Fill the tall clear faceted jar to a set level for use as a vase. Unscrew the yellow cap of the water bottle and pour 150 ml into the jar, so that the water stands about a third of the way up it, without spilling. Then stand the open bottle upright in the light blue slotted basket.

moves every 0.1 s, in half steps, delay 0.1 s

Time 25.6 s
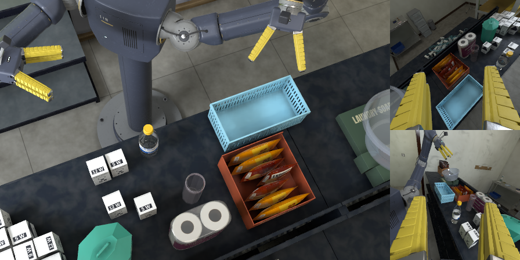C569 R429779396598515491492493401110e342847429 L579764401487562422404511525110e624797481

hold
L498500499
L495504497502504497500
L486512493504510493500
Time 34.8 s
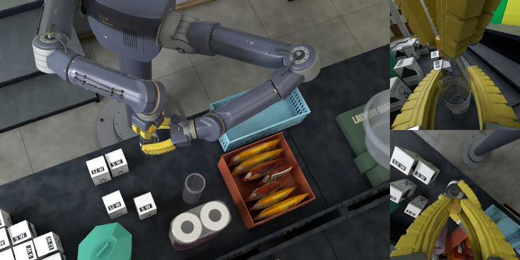C569 R491826376500600500551500586017e420789419 L487847375404526487486500599055e610796424

R498502499500396500500
R498502499500396500500 L501500498500502500492
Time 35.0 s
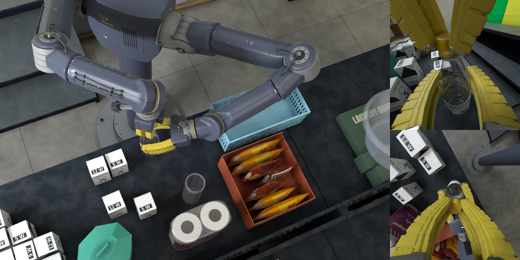C569 R491826376500600500516500599017e420789419 L487847375404526487486500599054e610796424

R500502500500398500500
R500502500500400500500
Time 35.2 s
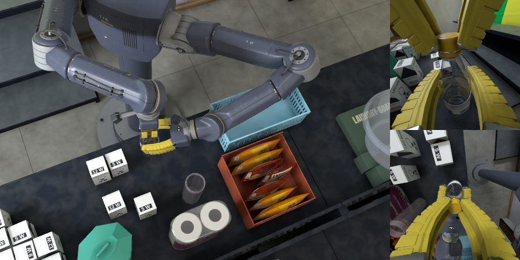C569 R491826376500600500478500598017e420787420 L487847375404526487487499599054e610796424

R500502500500400500500
R500502500500400500500
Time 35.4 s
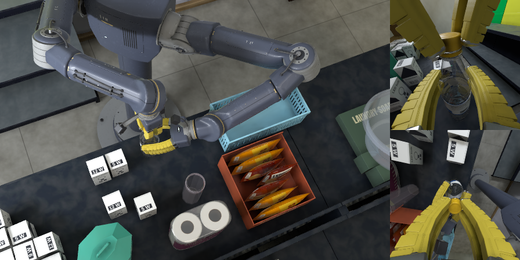C569 R491826376500600500444500583017e420786421 L487847375404526487487499599054e610796424

R499502502502400501500
R499502502502400501500e500500500
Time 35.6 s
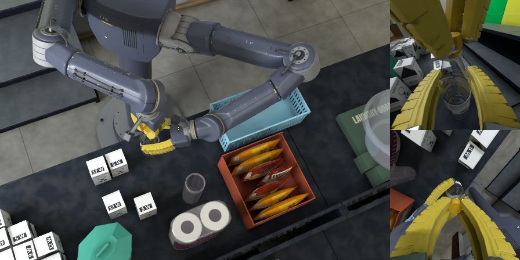C569 R491826376500600499418500557017e420785421 L487847375404526487487499599054e610796424

R500502500500398500500
R500504500500398500500
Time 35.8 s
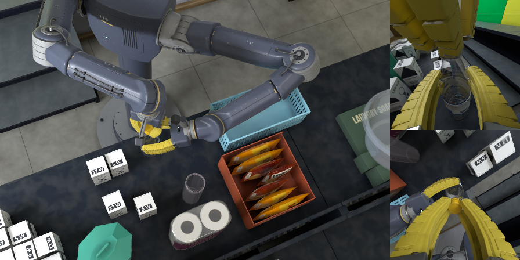C569 R491826376500600499403500523017e420784422 L487847375404526487487499599054e610796424

R499504502502400501500
R500504500502400501500
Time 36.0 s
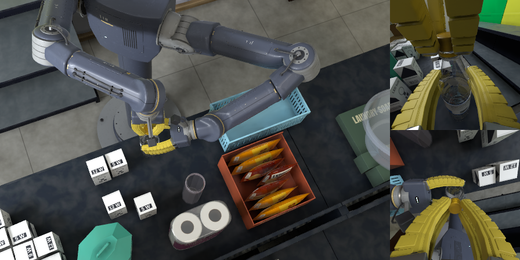C569 R491826376500600499403500476017e420783422 L487847375404526487487499599054e610796424

R500504500502400501500
R499504502500400500500
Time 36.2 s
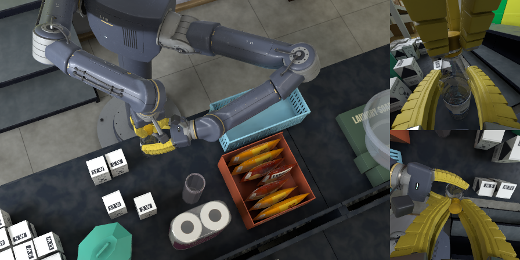C569 R491826376500600500413500450017e420783423 L487847375404526487487499599054e610796424

R500504500500400500500
R500504500502400501500
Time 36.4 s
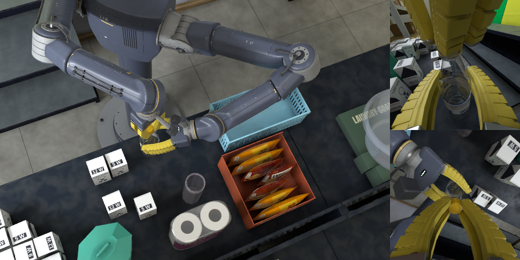C569 R491825376501600499445500417017e420782423 L487847375404526487487499599054e610796424

R500504500502400501500
R499504502502400501500
